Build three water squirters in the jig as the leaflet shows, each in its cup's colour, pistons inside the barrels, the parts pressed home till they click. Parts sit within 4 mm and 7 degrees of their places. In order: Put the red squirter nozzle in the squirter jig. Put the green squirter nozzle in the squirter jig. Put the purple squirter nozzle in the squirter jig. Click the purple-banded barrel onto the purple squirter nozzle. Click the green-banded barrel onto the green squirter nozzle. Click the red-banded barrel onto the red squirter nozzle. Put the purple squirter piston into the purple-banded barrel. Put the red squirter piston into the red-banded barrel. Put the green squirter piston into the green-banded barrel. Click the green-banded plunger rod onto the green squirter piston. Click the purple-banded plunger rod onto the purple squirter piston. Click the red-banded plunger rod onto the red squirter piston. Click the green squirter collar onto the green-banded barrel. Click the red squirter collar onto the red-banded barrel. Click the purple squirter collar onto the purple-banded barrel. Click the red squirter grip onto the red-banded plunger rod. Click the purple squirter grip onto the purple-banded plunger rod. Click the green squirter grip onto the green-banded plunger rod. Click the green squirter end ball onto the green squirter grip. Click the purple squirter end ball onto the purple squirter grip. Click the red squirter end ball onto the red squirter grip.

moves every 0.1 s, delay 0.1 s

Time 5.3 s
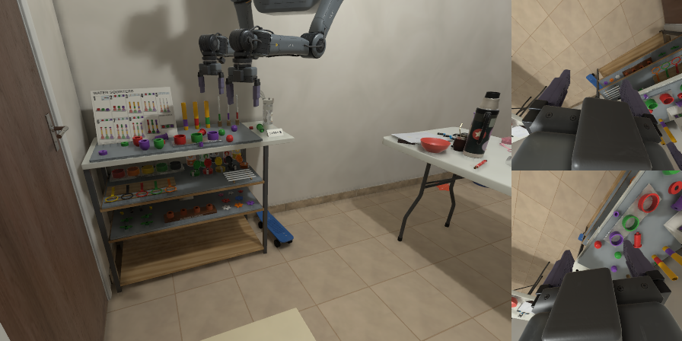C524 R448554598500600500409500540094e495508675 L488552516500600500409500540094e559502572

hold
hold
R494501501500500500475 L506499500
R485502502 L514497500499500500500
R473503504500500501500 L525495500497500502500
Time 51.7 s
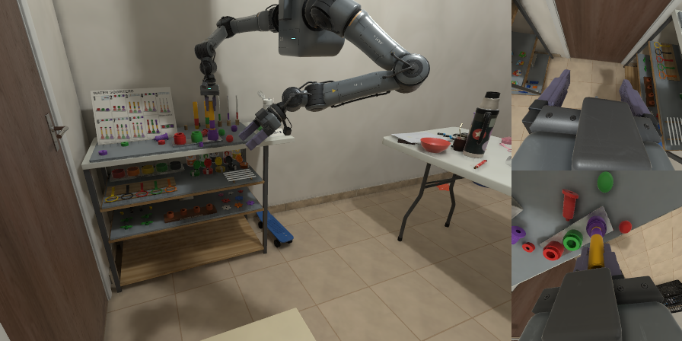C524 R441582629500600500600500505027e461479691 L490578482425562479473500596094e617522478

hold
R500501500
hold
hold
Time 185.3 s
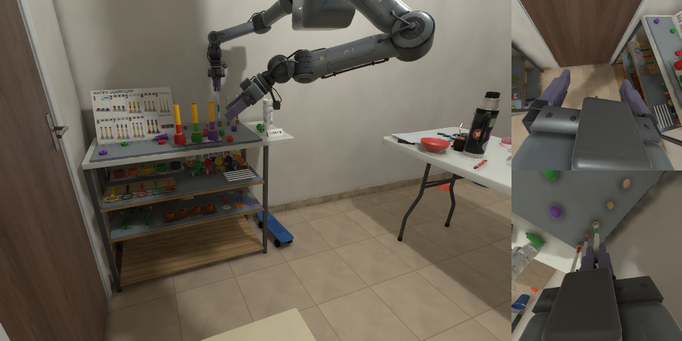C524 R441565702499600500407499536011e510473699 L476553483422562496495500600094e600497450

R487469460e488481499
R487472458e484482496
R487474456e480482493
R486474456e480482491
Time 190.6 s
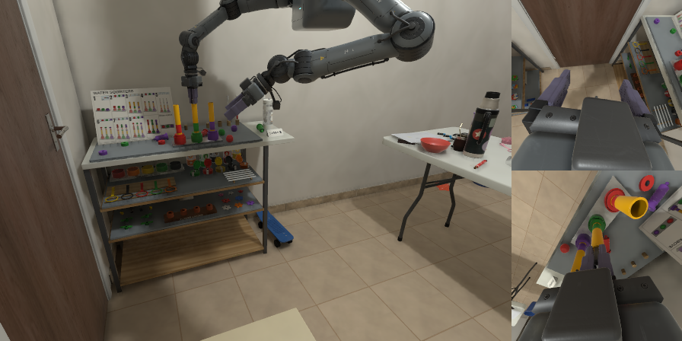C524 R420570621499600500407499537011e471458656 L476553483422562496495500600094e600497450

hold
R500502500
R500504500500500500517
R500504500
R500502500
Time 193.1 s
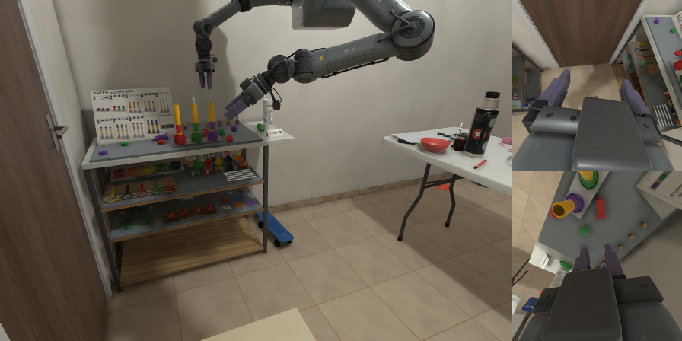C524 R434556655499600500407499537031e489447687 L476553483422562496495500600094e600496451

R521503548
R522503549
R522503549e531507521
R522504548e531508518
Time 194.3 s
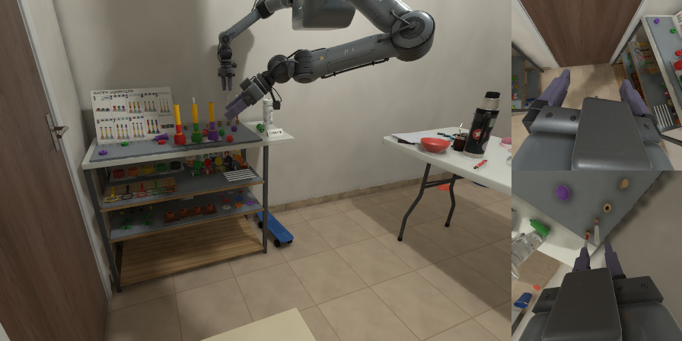C524 R456568710500600500407500537031e516454706 L476553483422562496495500600094e600497450

hold
R500500500
hold
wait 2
R499505499500499500500
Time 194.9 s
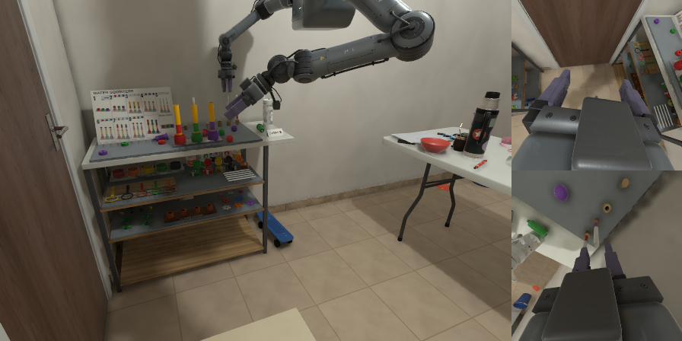C524 R456570710500600500407500537031e515454705 L476553483422562496495500600094e600497451

R499512499
R500521499
R500525499
R500521499
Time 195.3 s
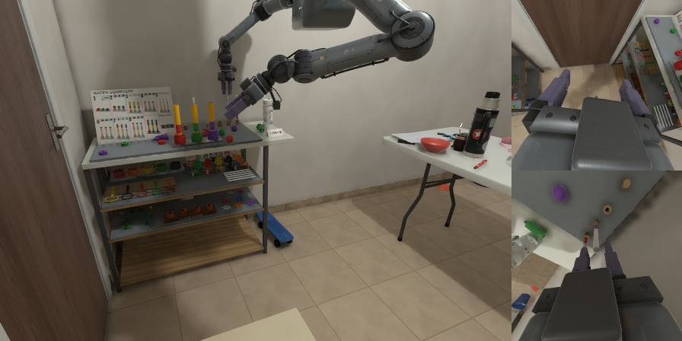C524 R456573710500600500407500536031e513457704 L476553483422562496495500600094e600497451

R500514500500500500470
R500507500
hold
R499500500
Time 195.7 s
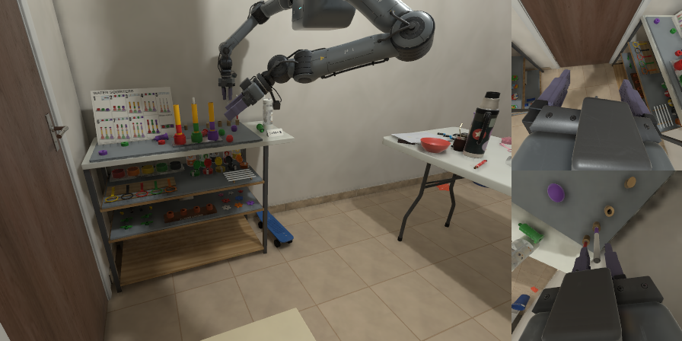C524 R456582709500600500407500536031e510460702 L476553483422562496495500600094e600497451

hold
R500500500
hold
hold
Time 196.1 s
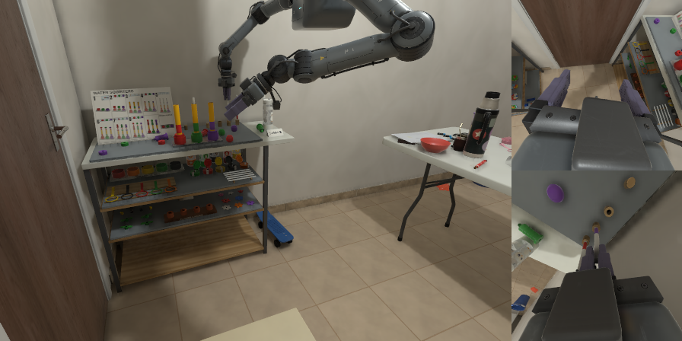C524 R456582709500600500407500536011e509460702 L476553483422562496495500600094e600497451

hold
hold
R500494500
R500486500
R500479501
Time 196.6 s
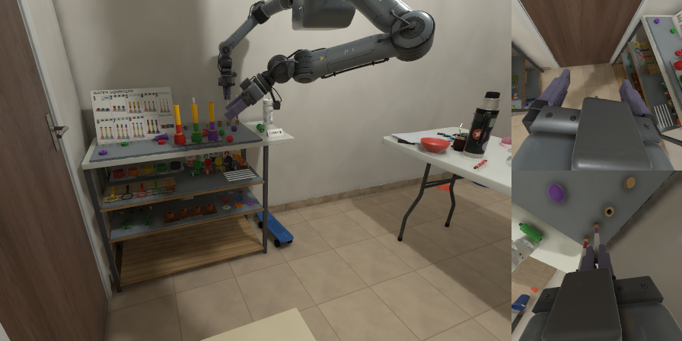C524 R456581709500600500407500536011e510460702 L476553483422562496495500600094e600497450

R500474500
R499470498
R498468493
R496467482
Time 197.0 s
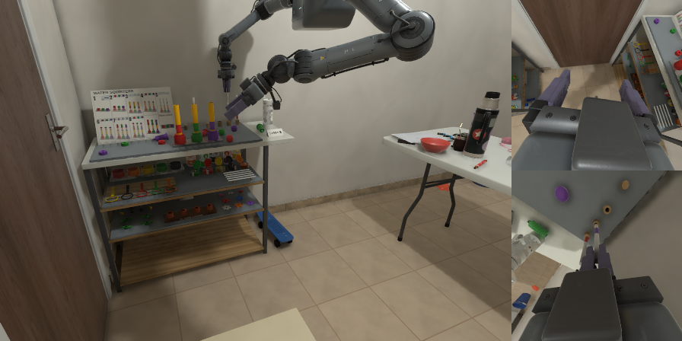C524 R456568709500600500407500536011e515455705 L476553483422562496495500600094e600497450

R494466470
R491468461
R490471458
R490474457
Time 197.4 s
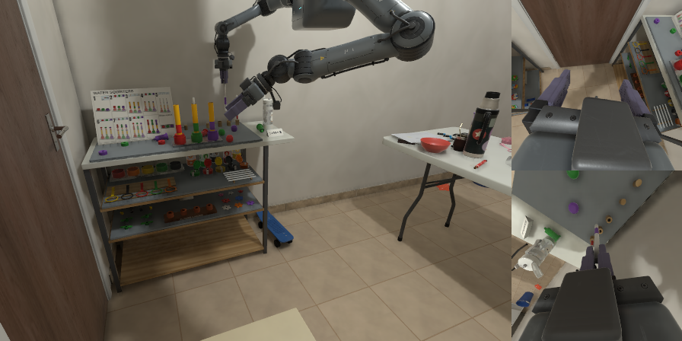C524 R453553694500600500407500536011e518451707 L476553483422562496495500600094e600497450

R490475456
R490474456
R490474456e482489492
R490475456e479486490
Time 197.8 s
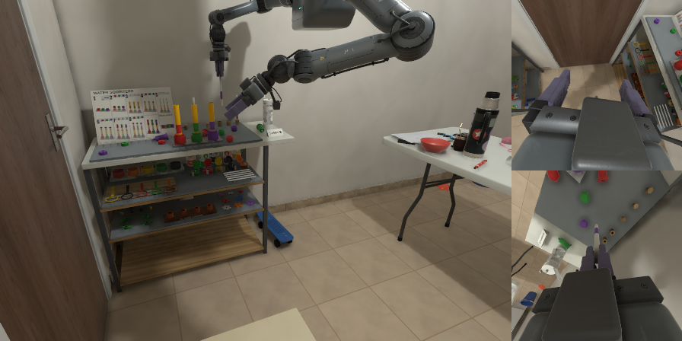C524 R450541675500600500407500537011e513448704 L476553483422562496495500600094e600497451

R491475456e477483487
R490474456e475479484
R490474456500500500500e475474481
R490475456e475472478
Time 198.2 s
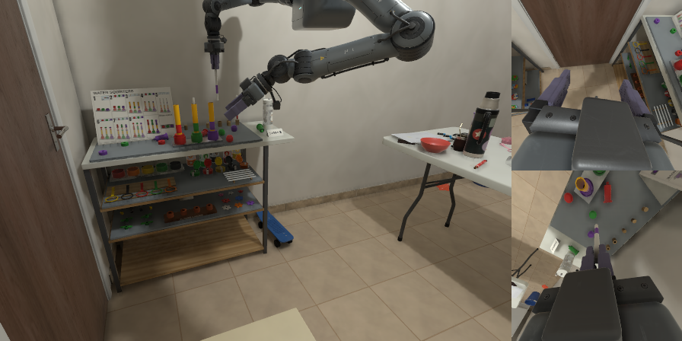C524 R447531657500600500407500537011e503440698 L476553483422562496495500600094e600497450

R490476457e476478477
R490479458e477479475
R491486461e479479474
R494498471
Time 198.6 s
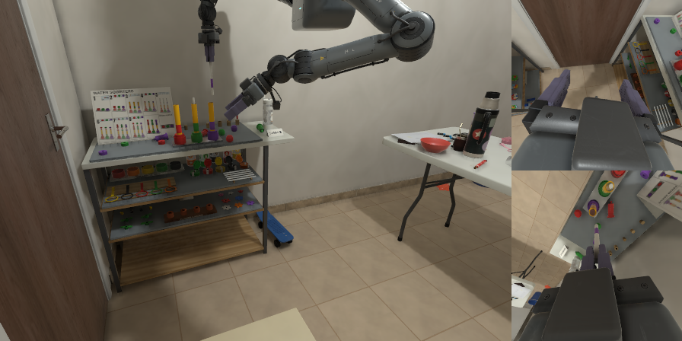C524 R443520636500600500407500537011e492429687 L476553483422562496495500600094e600497450

R496510483
R498514493
R500511498
R500506500
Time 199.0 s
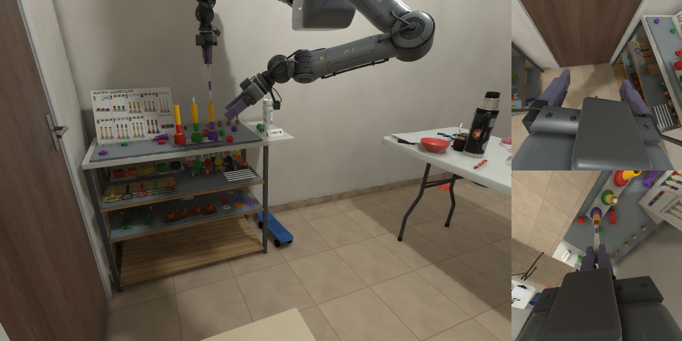C524 R441523629500600500407500537011e487428681 L476553483422562496495500600094e600497450

hold
hold
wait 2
R499506500
R498512499
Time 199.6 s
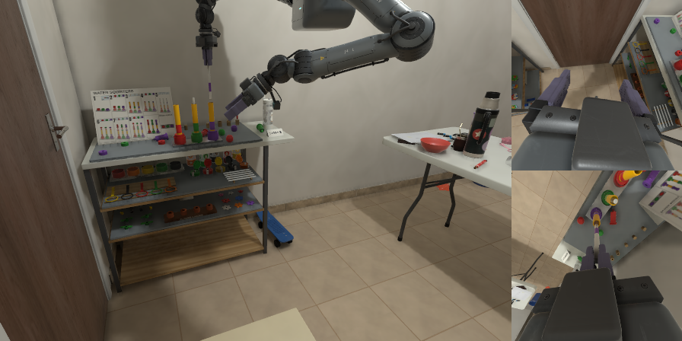C524 R441525629500600500407500537011e486429681 L476553483422562496495500600094e600497450

R499519499
R500525500
R500535500e493515496
R500543499e491520494
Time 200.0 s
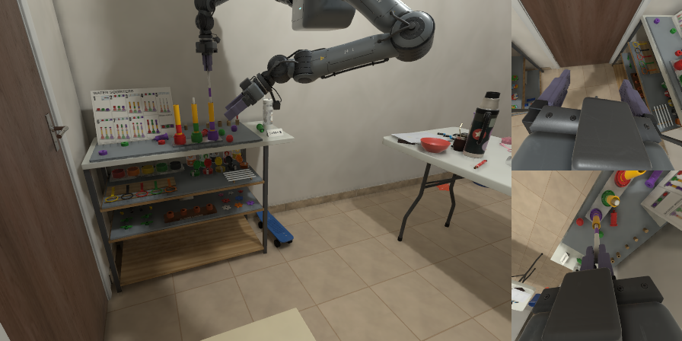C524 R441533629500600500407500536011e484433680 L476553483422562496495500600094e600497450

R501548500e491523493
R501548500
R501542500
R500535500e497528497
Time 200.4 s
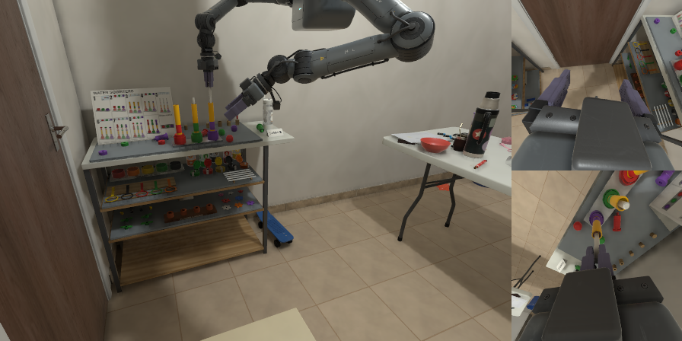C524 R441553629500600500407500536011e480443676 L476553483422562496495500600094e600497450

R500527500e500523499
R501519500
R500514500
R501514501
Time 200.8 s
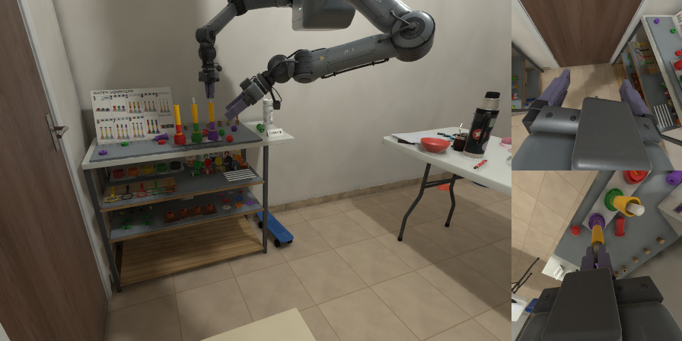C524 R441566629500600500407500537011e479452674 L476553483422562496495500600094e600497450

R503514501
R504513501
R506517502
R508521502
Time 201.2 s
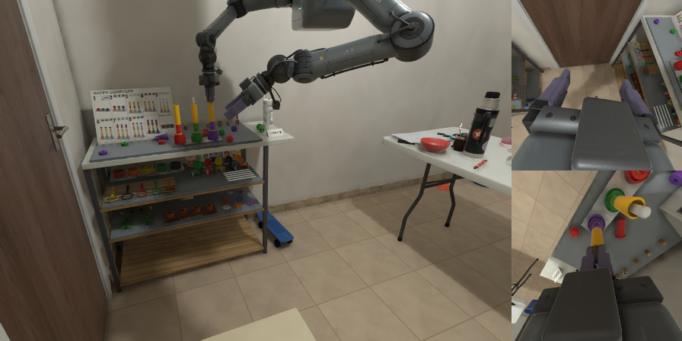C524 R441570629500600500407500536011e479455674 L476553483422562496495500600094e600497450

R509522502
R509520501
R506511500
R502502499
